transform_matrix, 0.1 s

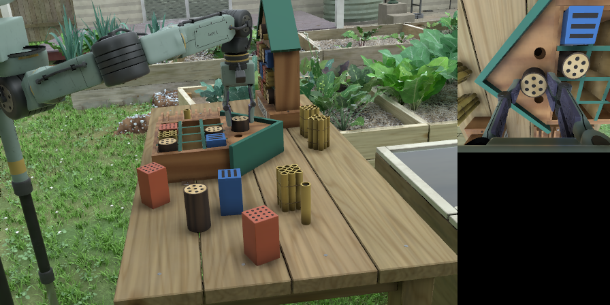R 753 38 113, -1 0 -100, -100 0 1, 47. Base. Camera 638 -1190 505, 6 93 -37, 99 -9 -7
matrix: -0.005 -1.000 -0.005 0.753 -1.000 0.005 0.002 0.038 -0.002 0.005 -1.000 0.113; gripper: 0.047
base: 0.000 0.000 0.000

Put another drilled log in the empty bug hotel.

matrix: -0.005 -1.000 -0.005 0.752 -1.000 0.005 0.002 0.038 -0.002 0.005 -1.000 0.101; gripper: 0.038
